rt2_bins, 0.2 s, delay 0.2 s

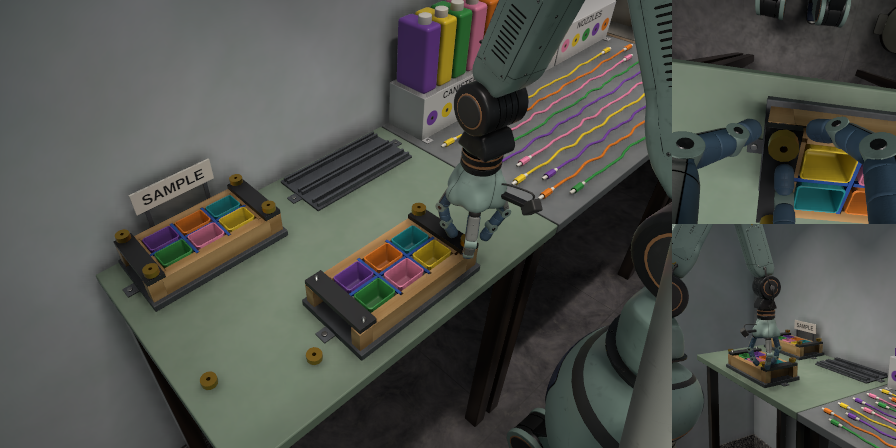R 283 -37 861, 0 0 -100, 39 92 0, 43, tips 0 -30 146, 25 15 146, -26 15 146. Base. Camera -93 534 1496, 59 -46 -67, -65 -76 -5

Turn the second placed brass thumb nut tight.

0 128 128 128 129 128 215 197 128 129 128 128 128 128 128 128 128 128 128 128
